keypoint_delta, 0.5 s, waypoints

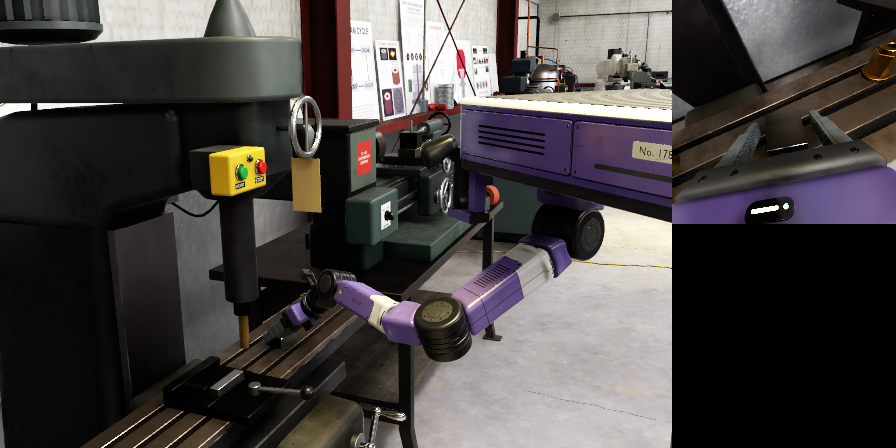R -165 687 1669, -59 64 48, 63 0 78, 84. Camera 720, -1 23 97, 100 3 0

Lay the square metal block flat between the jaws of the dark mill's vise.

R502488498522500526478500472
